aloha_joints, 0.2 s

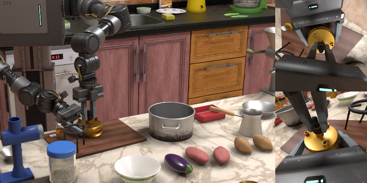R joints 62 -17 -116 45 13 -13 -93, 606 288 39, 54 78 -33, 82 -57 0, 105. L joints 91 29 -106 72 -75 5 168, 608 291 84, 0 0 -100, -55 84 0, 26. Torso joints 765. Camera 2256 312 759, -94 10 -33, 10 100 1
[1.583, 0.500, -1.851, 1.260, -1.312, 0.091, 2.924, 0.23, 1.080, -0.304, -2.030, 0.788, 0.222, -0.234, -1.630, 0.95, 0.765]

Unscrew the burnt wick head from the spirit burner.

[1.583, 0.501, -1.852, 1.264, -1.311, 0.091, 2.918, 0.33, 1.079, -0.304, -2.030, 0.786, 0.223, -0.233, -1.630, 0.86, 0.765]
